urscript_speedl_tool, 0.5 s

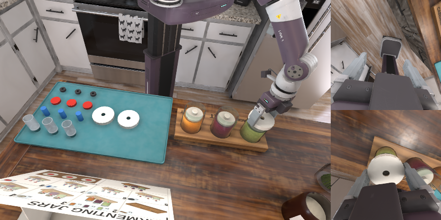R 387 507 414, 1 100 -1, -92 0 -40, 86. L 494 341 766, 0 100 0, -77 0 -63, 94. Base. Camera 641, 6 76 64, 100 -8 0

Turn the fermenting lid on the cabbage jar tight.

speedl(in_tool([-0.003, 0.000, 0.020, 0.00, 0.00, 1.01]), a=5) # right
rq_move(46) # right
speedl(in_tool([-0.001, 0.000, 0.000, 0.00, 0.00, 0.00]), a=5) # left
rq_move(0) # left
set_base([0.000, 0.000, 0.000])
